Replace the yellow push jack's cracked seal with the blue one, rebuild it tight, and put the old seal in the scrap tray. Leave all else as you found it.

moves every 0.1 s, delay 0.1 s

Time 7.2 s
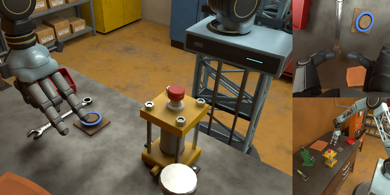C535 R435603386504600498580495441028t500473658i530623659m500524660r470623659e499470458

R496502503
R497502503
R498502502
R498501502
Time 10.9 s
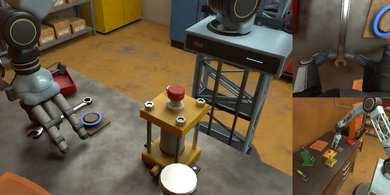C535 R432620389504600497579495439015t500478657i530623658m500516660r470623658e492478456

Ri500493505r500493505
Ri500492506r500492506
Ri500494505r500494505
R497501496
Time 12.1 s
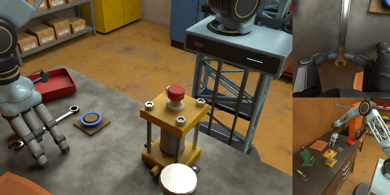C535 R424620378505600497579494439013t500479657i530610668m500516660r470609668e486486450

Rt500499500i500501500m500499500r500501500
R499502499i500501500m500501500r500501500
Rt500499500
Rt500498500i500501499m500502500r500500499
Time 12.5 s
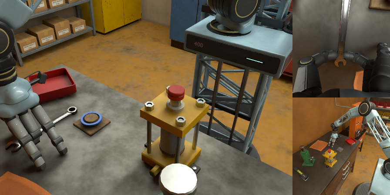C535 R423620377505600496579494439014t500478657i530612668m500516660r470611668e486487449

Ri500502499m500502500r500499500
Rt500494500m500506500r500500499
Rt500492501i500502498m500507500r500507495
Rt500492501i500503497r500511492
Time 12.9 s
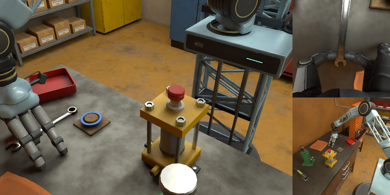C535 R423621377505600496579494439019t500477657i530614666m500519660r470611667e486487449

Rt500493502i500505496r500512491
Ri500510492
hold
Rt500497502
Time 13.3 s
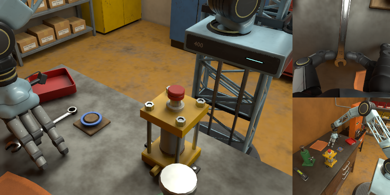C535 R423621377504600497579495439030t500471657i530619662m500524660r470623658e486487449

Ri500502498
Rt500498502
hold
R500497500t500499503
R501489501
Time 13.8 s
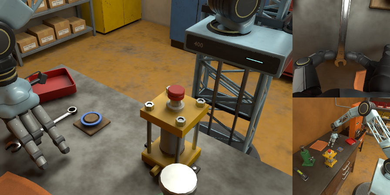C535 R423620377504600497579495439031t500470657i530624657m500524660r470624657e487487449

R505482506t500501502
R511478513t500503499
R516479520t500504498
R518481524
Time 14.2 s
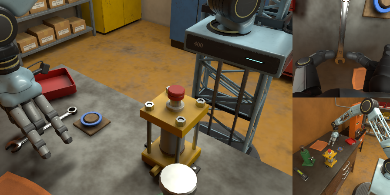C535 R426613380504600497579495439031t500470659i530624657m500524660r470624657e490482452

R516483521
R510485513
R505489506
R501493501
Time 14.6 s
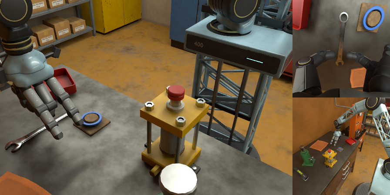C535 R431607388504600496579495439029t500473658i530624657m500524660r470624657e496473458

R500496500
hold
hold
hold
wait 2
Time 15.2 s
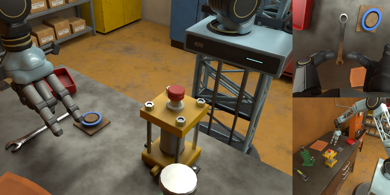C535 R431605388504600497579495439029t500473658i530624657m500524660r470624657e497472459

R501508500500501500500
R501517500
R502526500500502500500
R501526500500502500500
R501521500
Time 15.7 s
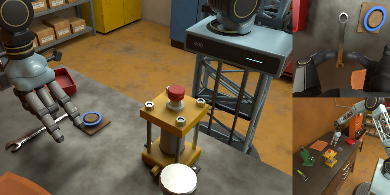C535 R432611388504600497578495438029t500473658i530624657m500524660r470624657e495474457

R500515500500501500500
R500510500
R501509501
R501507501
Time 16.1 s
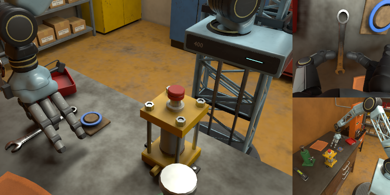C535 R432618388504600497577495436029t500473658i530624657m500524660r470624657e492477455

R500505500
hold
hold
Rm500498500
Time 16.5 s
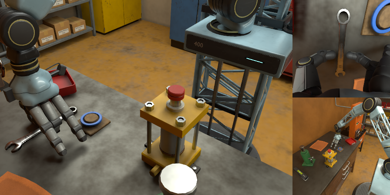C535 R432620388504600497577495436028t500473657i530624657m500524660r470624657e491478455

Rt500503500m500495500
Rt500504500
Rm500495500
Rt500504500m500495500
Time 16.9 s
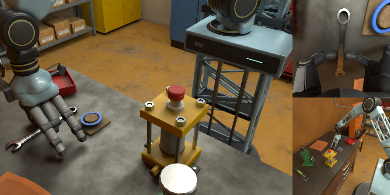C535 R432620388504600497577495436021t500475657i530624657m500520660r470624657e492478455

Rm500495500
Rt500503500m500495500
Rt500503500m500495500
Rt500504501m500501500
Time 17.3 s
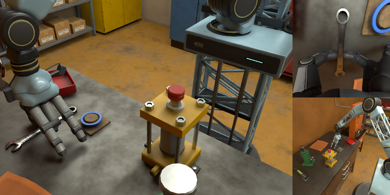C535 R432620388504600497577495436013t500479657i530624657m500515660r470624657e491478455

R500501500t500500499m500498499
Rt500501499i500496503m500495497r500496503
Ri500493506r500493506
Rt500502500i500492506m500494498r500492506
Ri500493506r500492506
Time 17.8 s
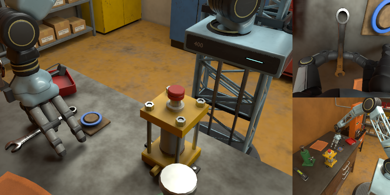C535 R432620388504600497577495436012t500479657i530620661m500514659r470620661e491478455

Ri500492506r500492506
Rt500503499i500493505r500494504
Rr500495504
hold
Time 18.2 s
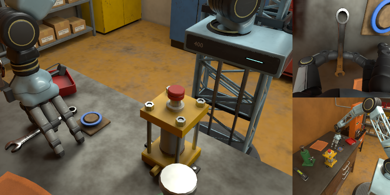C535 R432620388504600497577495436011t500479657i530612667m500513660r470611667e491478455

Ri500497502m500496498r500497502
R500500501
R500498501
R500495501
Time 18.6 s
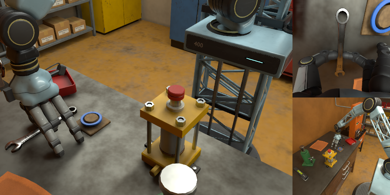C535 R432620388505600496577494436011t500480657i530610668m500513660r470609669e491478455

R500492500
R500489500
R500488500
R500488500
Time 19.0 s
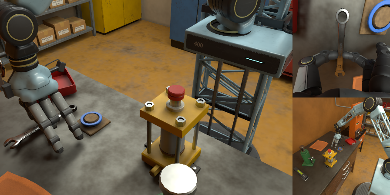C535 R432617388504600497577495436010t500480657i530609669m500513660r470608669e493477456

R500488500
R500489500
R500491501
R500495500
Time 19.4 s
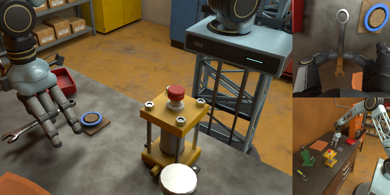C535 R432612388504600497577495436010t500480657i530609669m500513660r470608669e494475457

hold
hold
hold
R498497508500502500500
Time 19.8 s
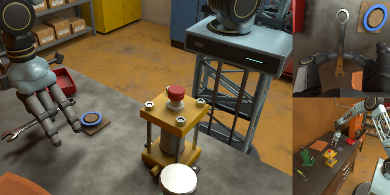C535 R432612388504600497577495436010t500480657i530609669m500513660r470608669e495474457

R496495518500503500500
R493491531500505500500
R491488541500505500500
R489487549500506500500
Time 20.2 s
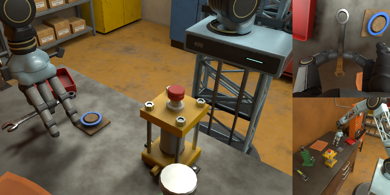C535 R430609396504600497574495432010t500480657i530609669m500513660r470608669e496472461

R489487554500506500500
R489488556500507500500
R489488555500507500500
R490492550500506500500
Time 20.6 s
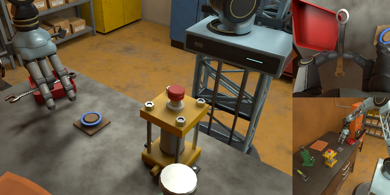C535 R425605418503600496567495426010t500480657i530609669m500513660r470608669e499466472

R490495542501505500500
R493501530501504499500
R496503519501503500500
R498503511500502500500
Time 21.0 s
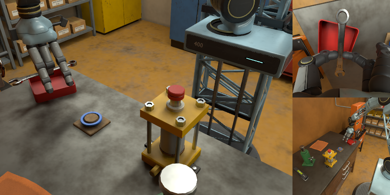C535 R422603434504600496562494422010t500480657i530609669m500513660r470608669e501464480

R499501505
R499500502500501500500
hold
hold
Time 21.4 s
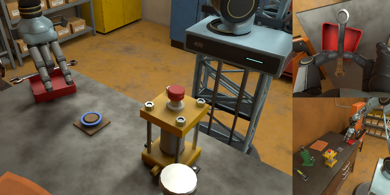C535 R421604436503600496561494421010t500480657i530609669m500513660r470608669e500464481

hold
hold
R502507501
R503514502
R502516503500501500500
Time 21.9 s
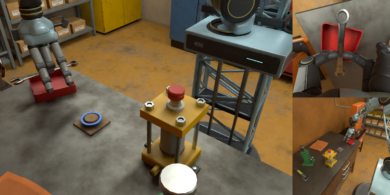C535 R422606436503600496561495421010t500480657i530609669m500513660r470608669e500464481

R501513502
R501509501
R501508500
R501506500
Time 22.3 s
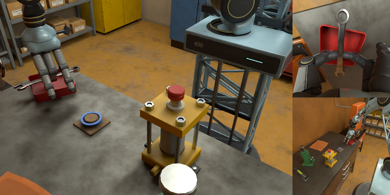C535 R422611437503600496560495420010t500480657i530609669m500513660r470608669e498466481

R501504500t500504498m500496499
R500501500
hold
Rm500494498
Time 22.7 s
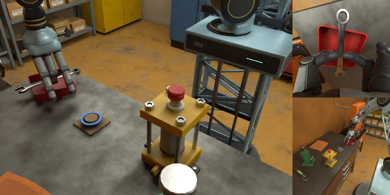C535 R422613437503600496560495420010t500480657i530609669m500514661r470608669e497467481

Rt500504498i500498501m500493497r500498501
R500500500t500503499m500495498
Rt500501499i500499500m500498499r500499500
Rt500499500i500502499m500501500r500501499
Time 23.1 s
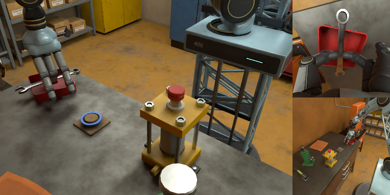C535 R422613437503600496560495420010t500480658i530607670m500513661r470607670e497467481

Ri500502499r500502499
Rt500499500m500502500
Rt500498500m500502500
Rt500496500m500504500
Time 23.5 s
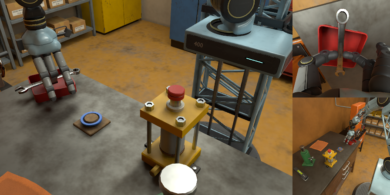C535 R422613437503600496560495420012t500479658i530609669m500514661r470609669e497467481

Rt500493500i500508495m500509499r500508495
Rt500493500i500511492m500509499r500512492
Rt500496500i500511491r500512491
Rt500499500i500505495r500508493
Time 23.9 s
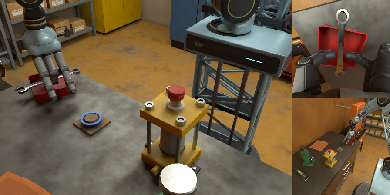C535 R422613437503600496560495420027t500473658i530617664m500523660r470618663e497467481

Ri500503497
Ri500504497r500503497
hold
Ri500506495
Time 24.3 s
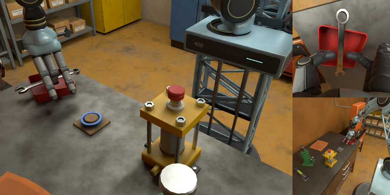C535 R422613437503600496560495420029t500473657i530617664m500525660r470624658e497467481

Ri500505496
R500498500i500505496
R500493500i500504496
R500486500
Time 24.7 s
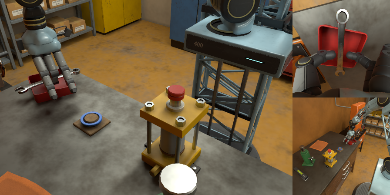C535 R422612437503600496560495420029t500473658i530623659m500525660r470624657e497467481

R500480500i500503497
R501477500
R501481500
R500487500i500505496
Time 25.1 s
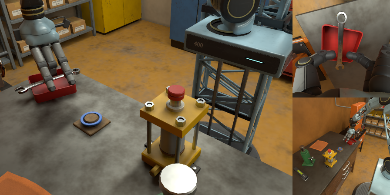C535 R422604437503600496560495420029t500473658i530622660m500525660r470624657e500464481

R500493500
R500496500i500502498
hold
hold
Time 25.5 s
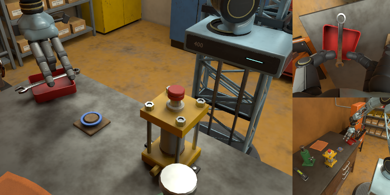C535 R422601437503600496560495420029t500473658i530625657m500525660r470624657e502462482

hold
Rt500498503i500498501m500503502r500499501
Rt500486513i500491507m500516512r500491507
Rt500462521i500479515m500540520r500479515
Rt500447517i500472518m500550516r500471518
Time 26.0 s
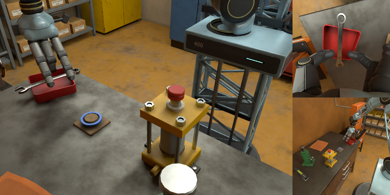C535 R422602437503600496560495420046t500465666i530619661m500535669r470619661e502462482

Rt500453507i500475514m500543506r500475514
Rt500471499
Rt500484496m500515497
Rm500508498
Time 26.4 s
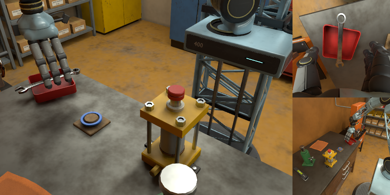C535 R422602437503600496560495420148t500413678i530592677m500584680r470592678e502462482

hold
Rt500501499i500496500m500497499r500496500
Rt500505499i500492500m500492500r500493500
Rt500509500i500490500m500490500r500491500
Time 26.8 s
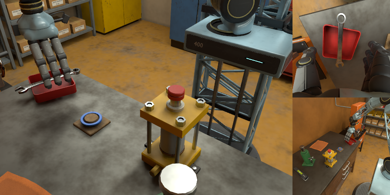C535 R422602437503600496560495420152t500410676i530588678m500587678r470588678e502462482

Rt500510500i500490500m500490500r500490500
Rt500510500i500490500m500490500r500490500
Rt500508500i500490500m500489500r500490500
Rt500506500i500490500m500489500r500490500
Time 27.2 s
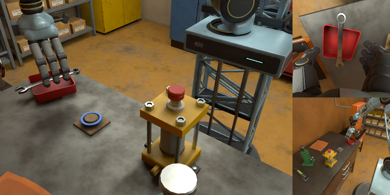C535 R422602437503600496560495420129t500422677i530575678m500574678r470575678e502462482

Rt500506499i500489500m500489500r500489500
Rt500507499i500489500m500489500r500489500
Rt500508499i500489500m500489500r500489500
Rt500508500i500489500m500489500r500489500
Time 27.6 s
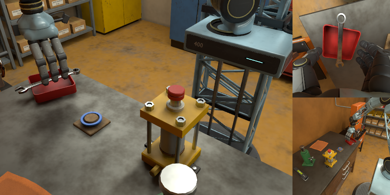C535 R422602437503600496560495420108t500429676i530562678m500560678r470562678e502462482

Rt500509500i500489500m500489500r500489500
Rt500510500i500488500m500488500r500489500
Rt500510500i500488500m500488500r500488500
Rt500510500i500490500m500495500r500489500
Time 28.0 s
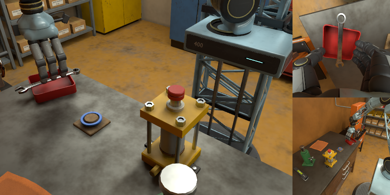C535 R422602437503600496560495420084t500439676i530548678m500546678r470549678e502462482

Rt500510500i500495500m500495500r500495500
Rt500510500i500497500r500496500
Rt500511500i500498500
Rt500503500i500498500m500498500
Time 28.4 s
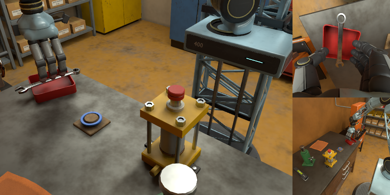C535 R422602437503600496560495420067t500450676i530541678m500541678r470541678e502462482

Rt500513498i500492499m500492499r500492499
Rt500502500i500499500m500499500r500500499
Rt500501500r500501500
Rt500500501i500503500
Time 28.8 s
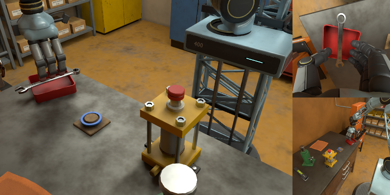C535 R422602437503600496560495420055t500458676i530537678m500537678r470537678e502462482

Rt500501500i500502500m500502500
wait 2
R500501500t500504500i500496500m500496500r500496500
R499502501501499501500t500507500i500493500m500492500r500493500
R499503501502499501500t500510500i500490500m500489500r500490500
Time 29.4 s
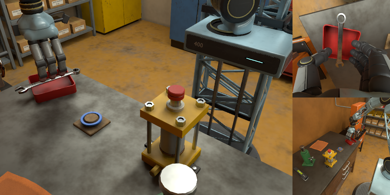C535 R422602437503600496560495420055t500460676i530537678m500537678r470537678e502462482

Rt500511500i500490500m500494500r500490500
R500501499501500501500t500505500i500495500m500495500r500495500
Rt500505500i500496500m500496500r500496500
Rt500507498i500497499m500495499r500496499
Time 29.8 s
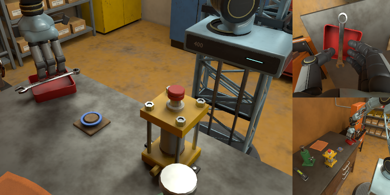C535 R422603437502600498561497420036t500469676i530528678m500529678r470528678e502462481

Rt500501500i500499500m500498500r500499500
Rt500503499i500498499m500498499r500498499
Rt500499500i500500501m500500501r500500501
Rt500500501m500500501
Rm500501500r500501500
Rm500500499
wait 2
R500507501
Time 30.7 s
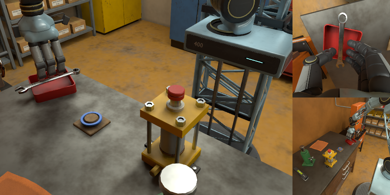C535 R422603437502600498561497420030t500472676i530526679m500526678r470526678e502462481

R500513501
R500516501
R500514500
R501511500
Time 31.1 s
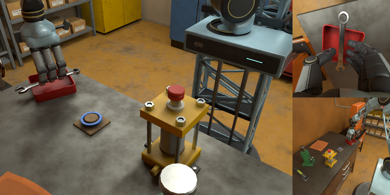C535 R422607437502600498561497421030t500472676i530526679m500526678r470526678e500464480

R500509500
R500506500
R500503500
R500501500
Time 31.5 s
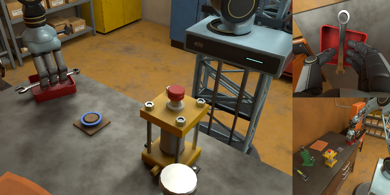C535 R422611437502600498561497421030t500472676i530526679m500526678r470526678e498466480

hold
Rt500504500i500495500m500498501r500497501
R500500500t500506500i500494500m500496501r500496501
Ri500494499m500496500r500495500
Rt500506500i500494500m500494500r500494500
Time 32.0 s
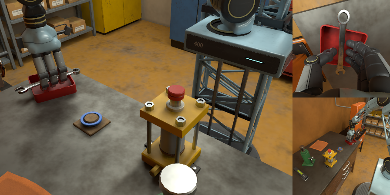C535 R422611437502600498561497420024t500476676i530522679m500523678r470523679e498466480

Rt500506500i500494500m500494500r500494500
Rt500506500i500495500m500495500r500494500
Rt500500499i500499500m500494500r500494500
Rt500505498i500496499m500497499r500497499
